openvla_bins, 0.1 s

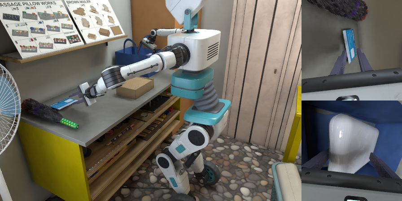R -70 -382 2035, -40 71 59, -77 -61 21, 128. L -477 -6 1395, -77 20 60, -38 -91 -18, 36. Base. Camera 624, -2 -91 -42

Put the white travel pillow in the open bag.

134 132 126 122 132 119 237 128 128 128 128 128 128 72 128 128 128
